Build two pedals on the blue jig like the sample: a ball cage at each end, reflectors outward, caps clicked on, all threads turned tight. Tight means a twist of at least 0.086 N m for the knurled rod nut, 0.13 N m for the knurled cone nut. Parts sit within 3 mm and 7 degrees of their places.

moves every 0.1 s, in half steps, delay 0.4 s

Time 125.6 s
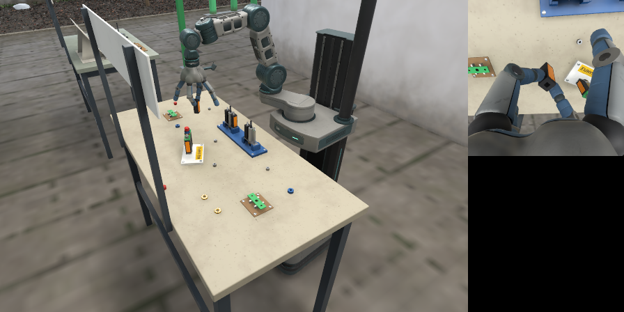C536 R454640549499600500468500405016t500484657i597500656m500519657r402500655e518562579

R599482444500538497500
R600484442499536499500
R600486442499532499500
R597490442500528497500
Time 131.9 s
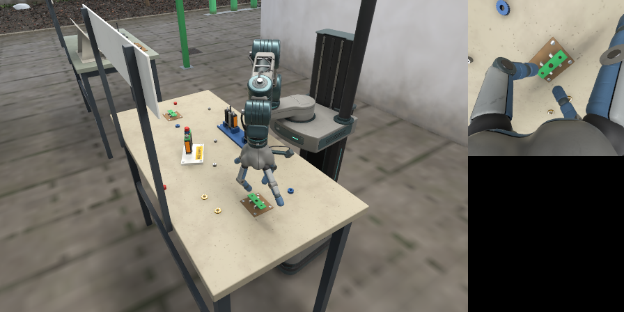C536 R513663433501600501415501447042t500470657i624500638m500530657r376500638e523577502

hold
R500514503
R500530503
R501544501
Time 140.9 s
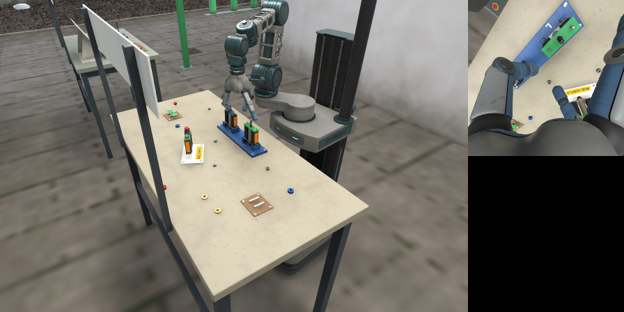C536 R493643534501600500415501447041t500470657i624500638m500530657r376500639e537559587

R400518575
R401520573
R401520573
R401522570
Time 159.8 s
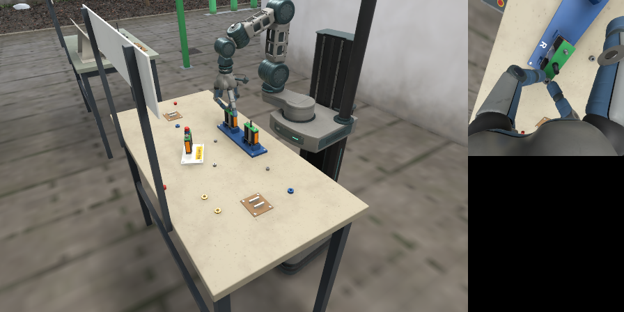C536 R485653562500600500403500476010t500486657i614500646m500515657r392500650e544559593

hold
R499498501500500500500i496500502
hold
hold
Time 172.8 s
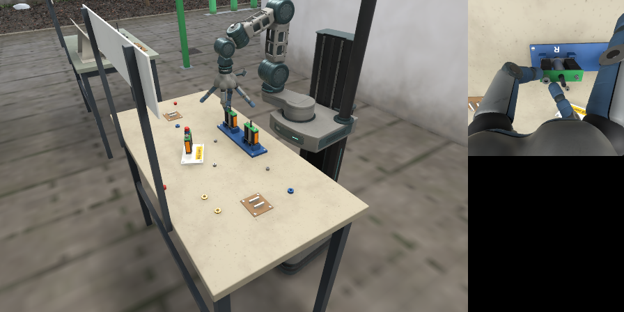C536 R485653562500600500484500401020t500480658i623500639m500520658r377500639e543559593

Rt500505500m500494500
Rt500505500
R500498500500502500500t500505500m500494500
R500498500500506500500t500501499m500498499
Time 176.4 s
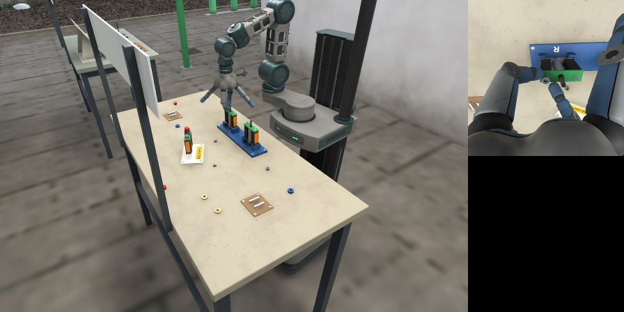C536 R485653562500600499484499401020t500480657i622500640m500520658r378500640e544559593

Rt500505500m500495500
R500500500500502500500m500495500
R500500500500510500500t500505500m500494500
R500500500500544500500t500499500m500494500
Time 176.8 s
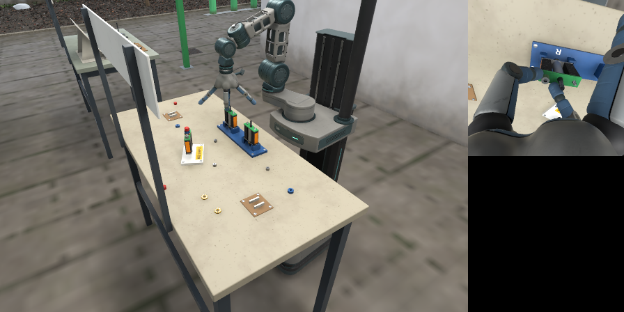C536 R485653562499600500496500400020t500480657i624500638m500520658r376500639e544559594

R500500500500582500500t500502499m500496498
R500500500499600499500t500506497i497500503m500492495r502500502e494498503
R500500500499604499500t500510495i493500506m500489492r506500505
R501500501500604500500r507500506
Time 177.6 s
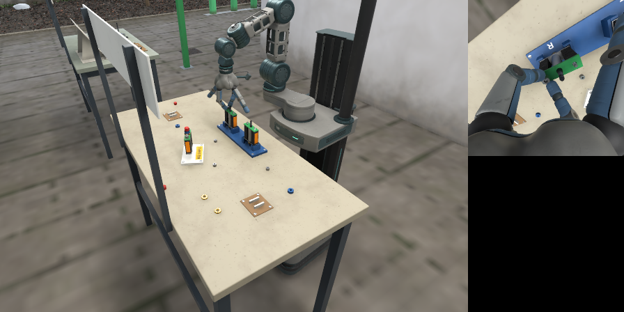C536 R485653562500600500425500434010t500486657i620500642m500514657r379500641e543559594

R500500500500596500500i493500505r507500505
R500498500500560500500i493500504r507500505
R500498500500522500500i493500504
Ri493500504r502500501
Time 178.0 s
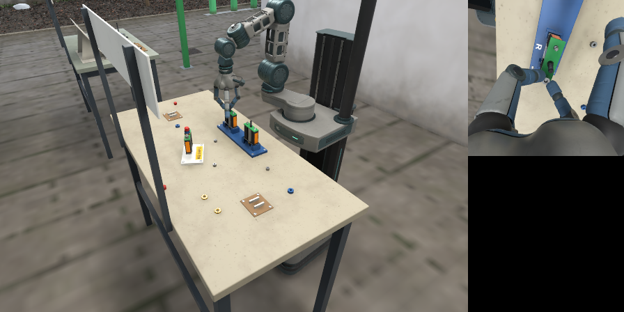C536 R485653562500600500401500515009t500486657i611500648m500514658r388500648e544559593

Ri493500504r497500498
Rt500506497i496500502m500490495r497500498
Rt500502499i501500499m500497498r499500500
R500498500500492500500t500499500i504500497m500501500r502500501
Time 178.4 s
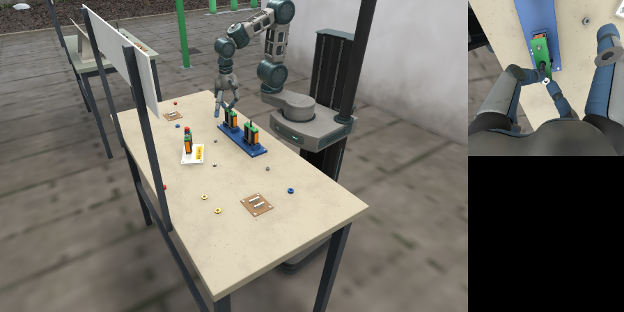C536 R485653562500600500409500541009t500486657i604500652m500514658r395500653e544559593

R500498500500456500500t500497500m500503500
R500500500500418500500t500496500m500504500
R500500500500400500500
R500500500500396500500i504500498m500503500r497500498
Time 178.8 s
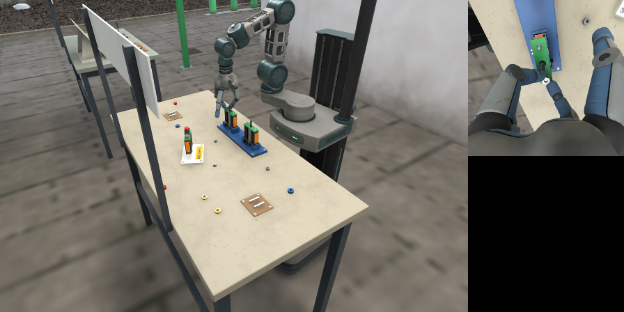C536 R485653562500600500408500539011t500485657i601500654m500515658r393500652e544559593

R500500500500394500500i509500495r489500493
R500500500500394500500i515500490r487500490
R500500500500396500500t500499500i514500490r488500491
R500500500500396500500i512500491r492500493
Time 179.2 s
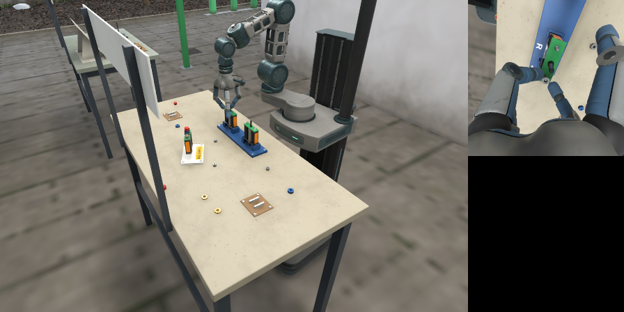C536 R485652562500600500402500482018t500481657i604500652m500518658r395500652e544559593

R501500499500396500500r494500494
R501500499500404500500r495500496
R500500500500440500500i502500498
Rr498500498
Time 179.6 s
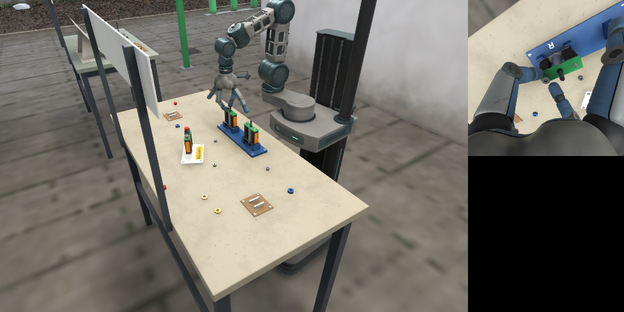C536 R485653562500600500443500418020t500480657i618500643m500520658r382500643e544559593

Ri501500499
R500500500500500500500
hold
hold
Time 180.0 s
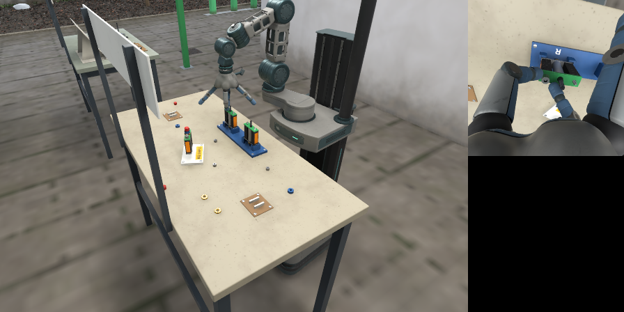C536 R485653562500600500496500400021t500480657i623500639m500520658r376500639e544559594

Rt500504500m500494499
R501500501501502501500
Rt500504500m500494500
R500500500500508500500t500505500m500495500
R500500500499544499500m500501500
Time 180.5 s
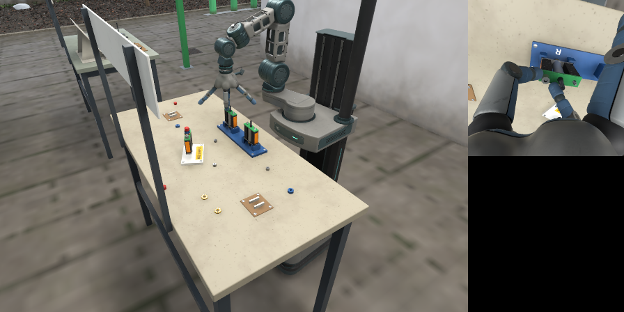C536 R485653562500600500496500400021t500480657i624500638m500520658r376500638e543559594

R500500500500582500500t500501499m500497498
R500500500500600500500t500504497i497500503m500492495r502500502e496500504
R499500499500604500500t500506496i493500506m500486493r506500505
R501500501500604500500t500507496r507500506
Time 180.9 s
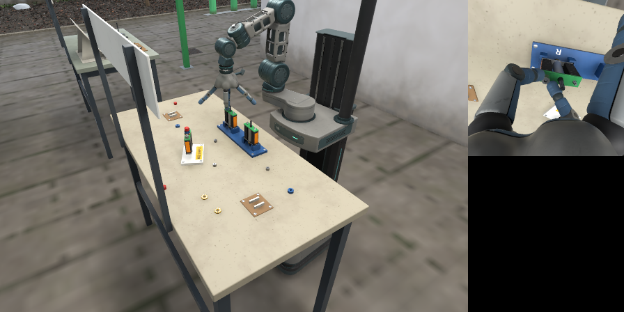C536 R485653562500600500489500401011t500484658i624500638m500515658r376500638e544559594

R500500500500604500500i493500505r507500506
R500498500499604499500i493500505r507500505
R500498500499604499500i493500505r507500505
R500500500500604500500i493500505r507500505
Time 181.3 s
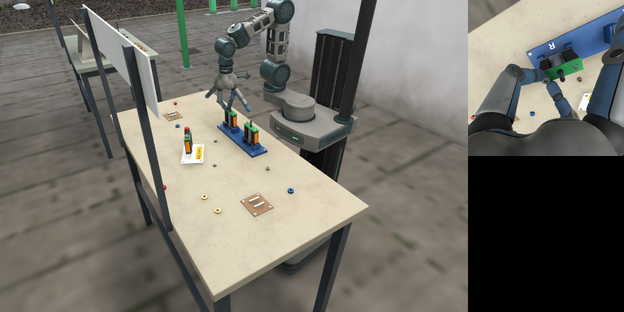C536 R485653562500600500432500427010t500485657i622500640m500514657r377500640e543559594

R500500500500598500500i493500505r507500505
R500500500500560500500i493500505r507500505
R500500500500522500500i493500504r507500504
Ri493500504r504500502
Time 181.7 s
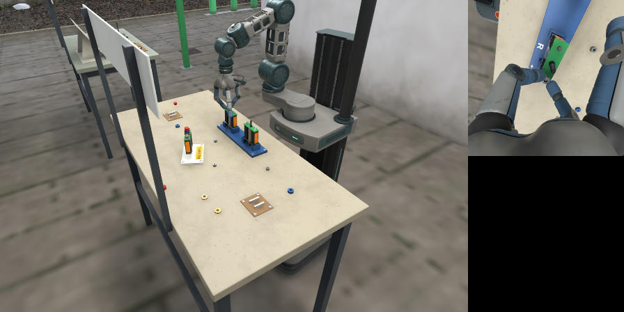C536 R485653562500600500400500496009t500485657i614500646m500514657r386500647e544559593

hold
Rt500505498m500491496r501500500
R500500500500498500500t500502499i501500499m500497498r499500500
R500498500500490500500t500499500i503500498m500501500
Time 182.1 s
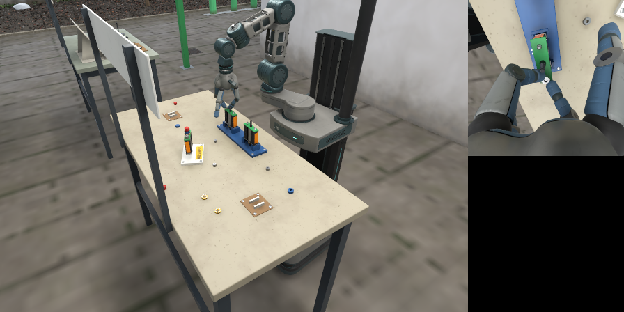C536 R485653562500600500409500542009t500485656i606500652m500514657r394500652e544559593

R500498500500456500500t500497500m500503500
R500500500500418500500t500497500i502500499m500503500
R500500500500400500500
R499500499500396500500
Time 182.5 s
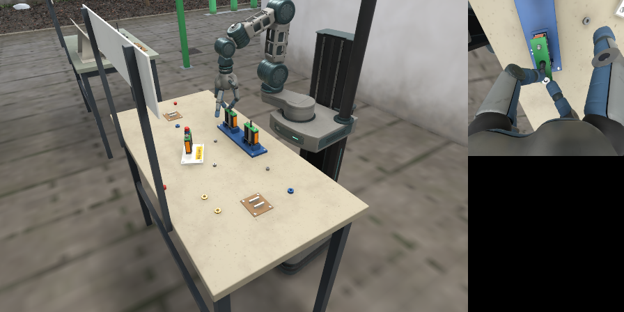C536 R485653562500600500409500541010t500485657i601500654m500514657r396500653e544559593

R500500500500396500500i507500496m500502500r494500496
R500500500500396500500t500499500i512500492r493500495
R500500500500396500500i514500490m500502500r486500490
R500500500500396500500i513500490r488500490
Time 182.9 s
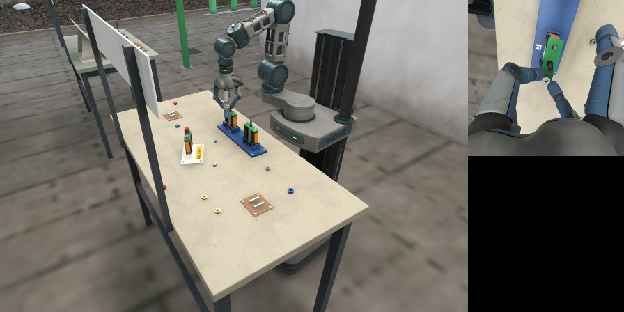C536 R485652562500600500402500482017t500482657i604500652m500517657r395500653e544559593

R500500500500396500500i509500493r490500492
R500500500500402500500i506500495r493500494
R501500499500438500500
Ri502500498r497500497
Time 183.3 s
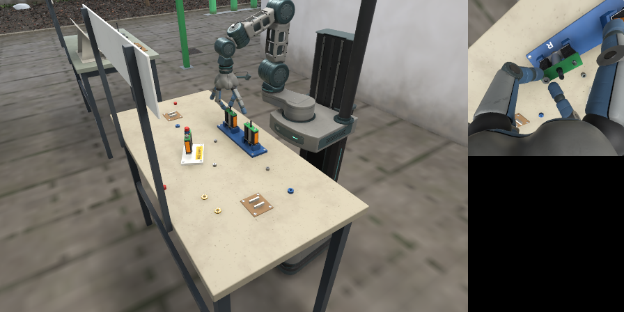C536 R485653562500600500435500424019t500481657i614500646m500519657r388500648e544559593

R500500500
hold
Rt500504500m500495500
hold
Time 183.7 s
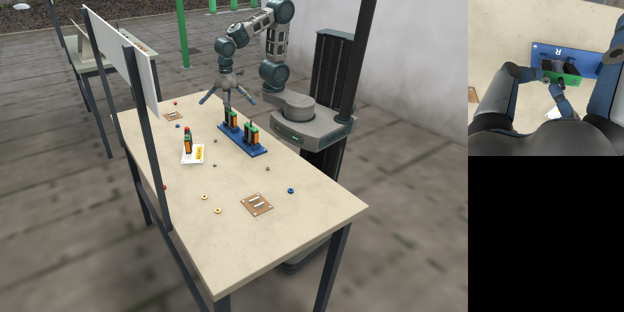C536 R485653562500600500495500400020t500481657i623500639m500520657r378500640e543559594

hold
Rt500504500m500495500
R500500500500508500500t500499500m500495500
R500500500500544500500t500501499i499500501m500496498
R500500500500584500500t500504497i495500504m500492495r503500502
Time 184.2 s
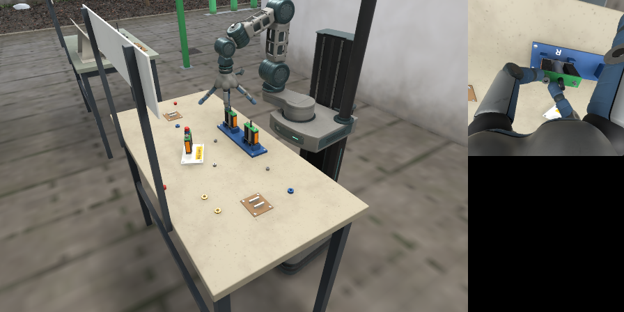C536 R485653562500600500496500400014t500483657i624500638m500517657r376500638e543559594

R500500500500602500500t500508496i493500506m500489493r507500506e499500504
R500500500500604500500
R501500501500604500500i493500505r507500505
R500500500500604500500i493500505r507500505
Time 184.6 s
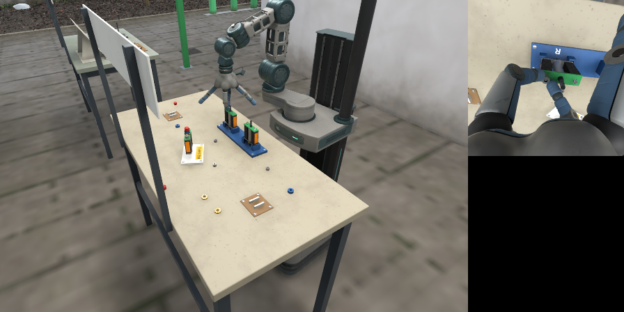C536 R485653562500600500474500404011t500484657i624500638m500514658r376500638e544559593

R500500500500604500500i493500505r507500505
R500500500500604500500i493500505r507500505
R500500500500604500500i493500505r507500505
R500500500500596500500i493500504r507500504
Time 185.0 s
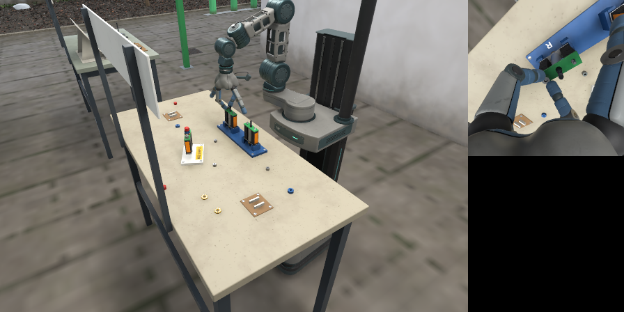C536 R485653562500600500419500442009t500485656i617500644m500514657r383500644e543559594

R500500500500560500500i493500504r507500504
Ri492500504r508500504
R500500500500502500500i493500504r508500504
hold
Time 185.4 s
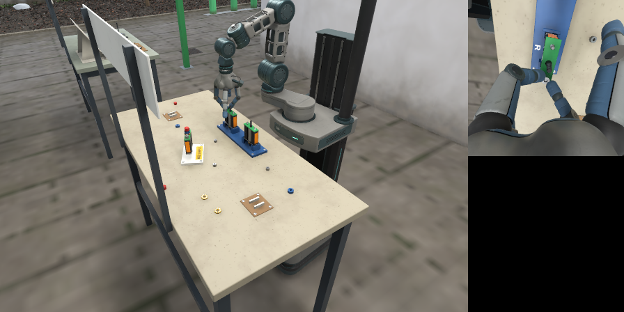C536 R485653562500600500403500525009t500485656i608500650m500514657r392500650e544559593

Rt500505498m500492496r502500501
Rt500502500i501500499m500497499r498500499
R500500500500492500500t500499500i503500498m500501500r496500498
R500500500500456500500t500497500m500503500
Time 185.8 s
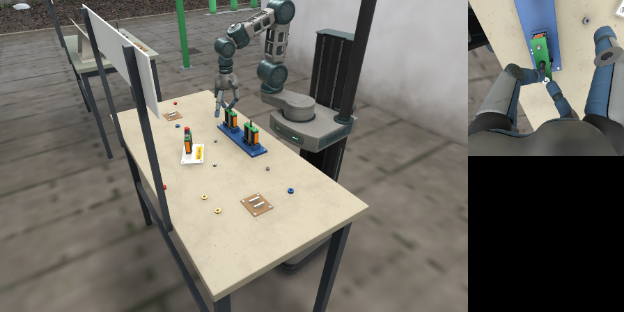C536 R485653562500600500409500541009t500485656i601500654m500514657r399500654e544559593

R500500500500418500500r498500499
R500500500500400500500
R500500500500396500500
R500500500500394500500t500499500i510500494m500503500r489500494
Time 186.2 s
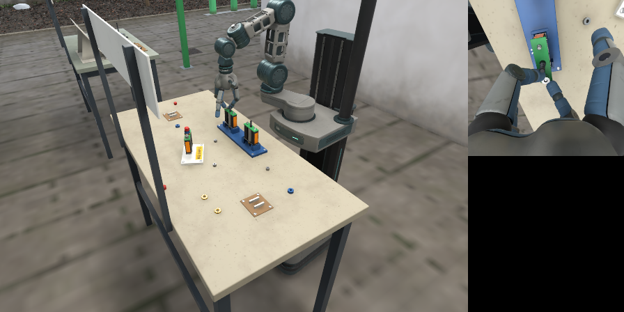C536 R485653562500600500408500539011t500485657i599500655m500515657r400500655e544559593

R500498500500396500500i513500492r483500489
R500498500500396500500t500498501i518500488r483500489
R501500499500396500500i514500490r488500490
R501500499500396500500i511500492r492500493
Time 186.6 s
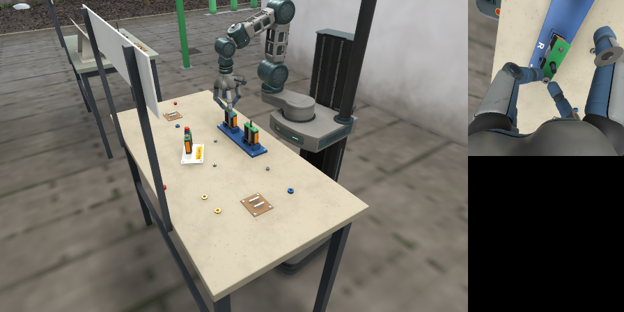C536 R485653562500600500407500463016t500482657i601500654m500517657r398500654e544559593

R500500500500404500500
R500500500500440500500i503500497r497500497
R500500500500478500500
hold
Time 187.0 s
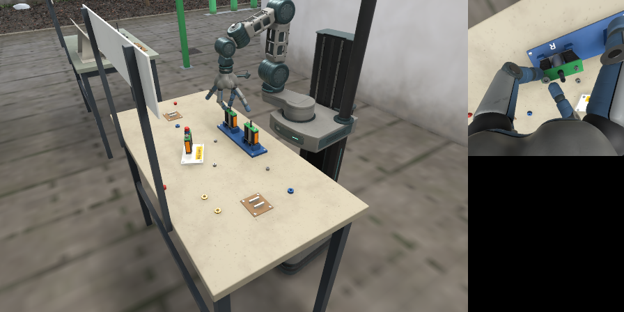C536 R485653562500600500460500408020t500480657i619500642m500520657r380500642e544559594

hold
Rt500505500m500496500
hold
Rt500505500m500496500
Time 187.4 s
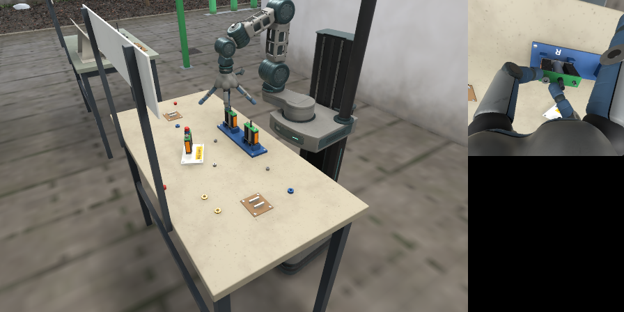C536 R485652562500600499496499400020t500480657i624500638m500520657r377500639e544559594

R500500500500510500500t500505500m500496500
R500500500500546500500t500500499m500496500
R500500500500582500500t500502499m500498499
R499502499501600499500t500505497i498500501m500493496r501500501e494500503
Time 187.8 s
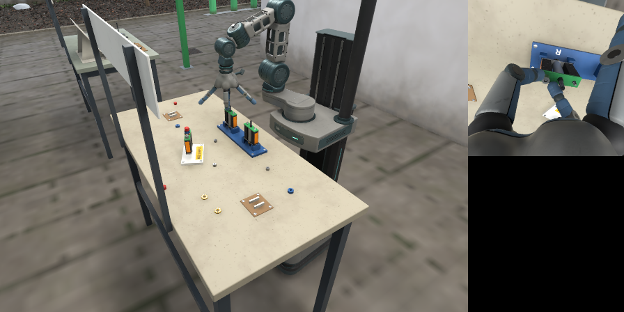C536 R485652562500600500496500400013t500484658i624500638m500517657r376500639e544559594

R499500499501604499500t500509496i495500505m500490494r505500504
R501500501500604500500i493500506m500489494r507500506
R500500500499604501500t500508496i493500505m500489494r507500506
R500500500500604500500i493500505r507500505
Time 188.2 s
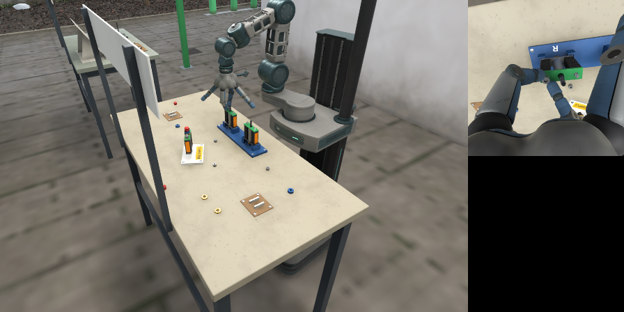C536 R485652562500600500456500410012t500485658i624500638m500515658r376500639e544559593

R500500500500604500500i493500505r507500505
R499500499500604500500i493500505r507500505
R500500500500596500500i493500505r507500505
R499500501500560500500i493500505r507500505
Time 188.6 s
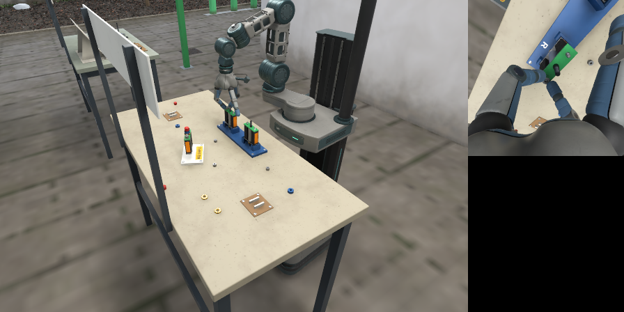C536 R485652562500600500403500477009t500487657i616500645m500515657r384500645e544559594

R500500500500522500500i493500504r507500504
Ri493500504r504500502
hold
Rt500505497m500492496r501500501
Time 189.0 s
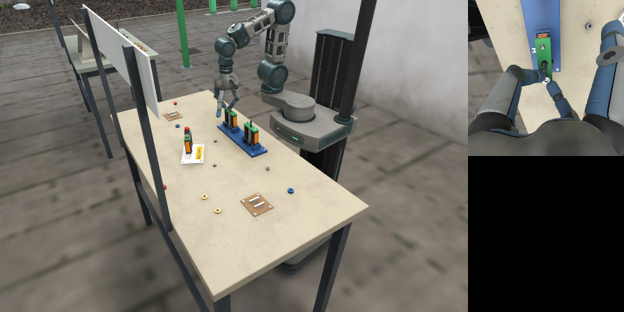C536 R485652562500600500408500540009t500487657i608500650m500514657r392500651e544559593

Rt500502499i501500499m500497499r499500500
R500500500500492500500t500499500i503500498m500501500
R500500500500456500500t500497500m500503500
R500500500500416500500t500496500i502500499m500504500
R500500500500398500500
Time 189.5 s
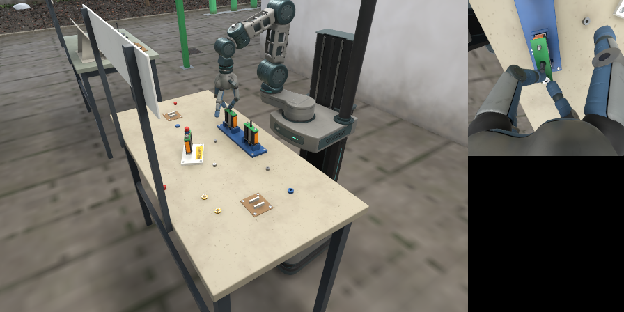C536 R485652562500600500409500541009t500487657i602500654m500514657r396500653e544559593

R500500500500396500500t500497500i503500499m500501500r498500498
R500500500500396500500i510500493m500501500r490500493
R500500500500396500500i514500490r487500491
R500500500500396500500i513500491r485500489
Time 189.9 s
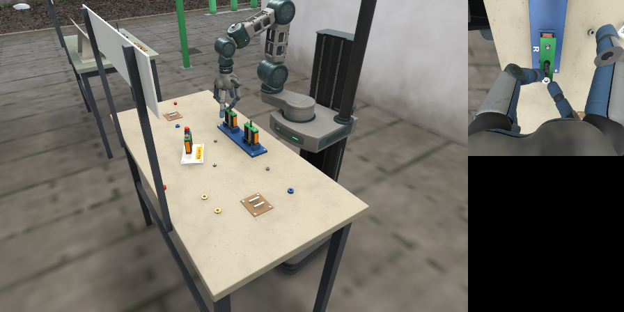C536 R485652562500600500401500510014t500484657i604500652m500517657r395500653e544559593

R499500499500396500500i510500492m500501500
R499500499500396500500i507500494r493500494
R500500500500404500500t500499500r496500496
R501500501500440500500
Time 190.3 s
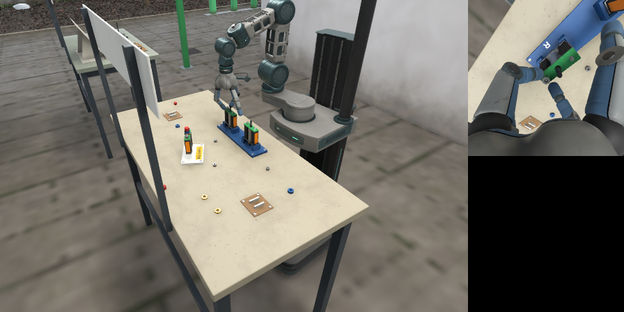C536 R485653562500600500422500438019t500481657i612500647m500519657r388500648e544559593

R500500500500478500500
Ri501500499r499500499
hold
Rt500504500m500496500
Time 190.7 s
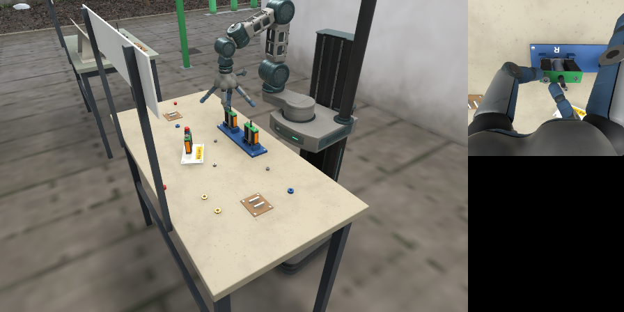C536 R485653562500600500486500401020t500481657i623500639m500520657r378500640e544559594

hold
hold
R500500500500502500500t500504500m500496500
R500500500500510500500t500504500m500496500
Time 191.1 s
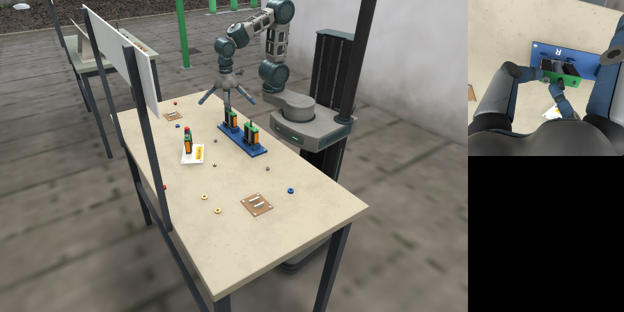C536 R485653562500600500496500400021t500480657i624500638m500520657r376500638e544559594

R500500500500544500500t500500501m500496500
R500500500500582500500t500501499m500497498e497498503
R500500500500600500500t500504497i498500502m500493496r504500504
R500500500500604500500t500508495i494500505m500489494r507500506
